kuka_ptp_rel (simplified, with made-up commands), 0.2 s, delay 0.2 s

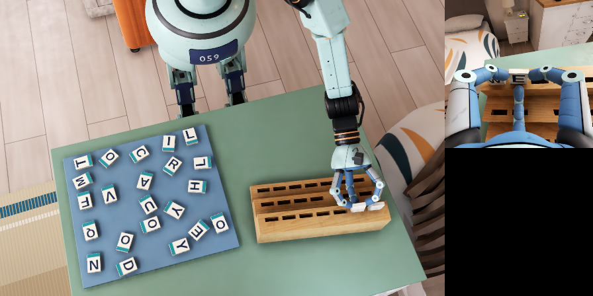R joints -27 50 102 -137 50 -73, 662 209 114, 92 -10 -39, -31 -79 -54, 29, tips 0 -26 133, 22 13 133, -14 8 129. Torso joints 316. Base. Camera 939 -200 1291, -39 10 -91, 26 97 0

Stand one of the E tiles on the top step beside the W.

PTP_REL {A1 -0.11, A2 -0.37, A3 -1.18, A4 3.96, A5 -2.80, A6 -5.37}
GRIP(27.4)
SET_thumb({thumb_x 0.0, thumb_y -3.8, thumb_z 2.4})
SET_index({index_x 3.6, index_y 4.8, index_z 2.4})
